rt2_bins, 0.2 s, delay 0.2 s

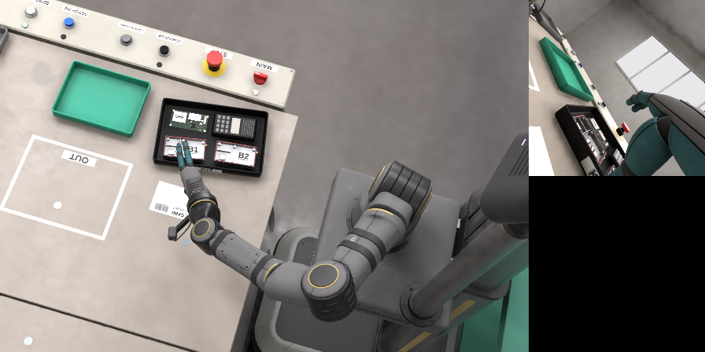R 494 -11 80, 18 -50 -85, 49 -70 52, 81, tips 13 -30 90, 18 108 91, 3 109 92. Camera 303 668 1708, 1 -41 -91, -96 -26 10

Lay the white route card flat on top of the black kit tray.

0 129 131 129 128 124 122 0 128 128 128 128 128 128 128 129 128
